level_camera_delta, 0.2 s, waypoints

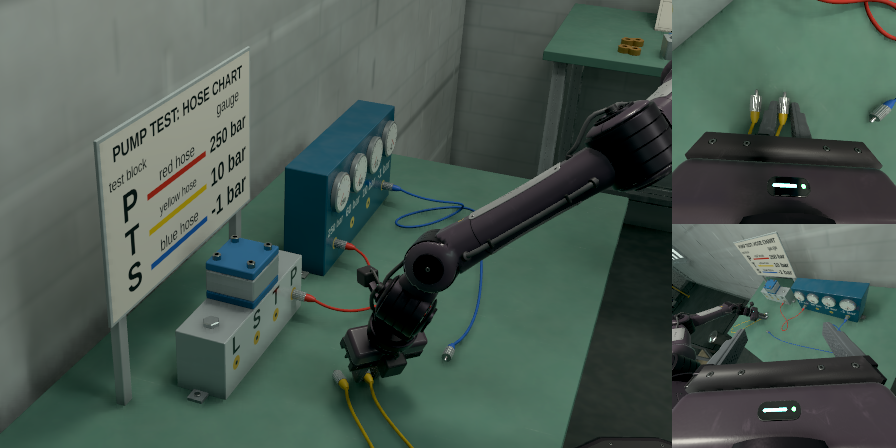R 442 374 1719, -74 50 -44, -27 38 88, 110. L 81 871 1193, -19 86 46, 92 0 39, 18. Base. Camera 887, 2 46 89, 100 -4 0

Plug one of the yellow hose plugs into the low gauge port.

R500500500 L500500500500500500482
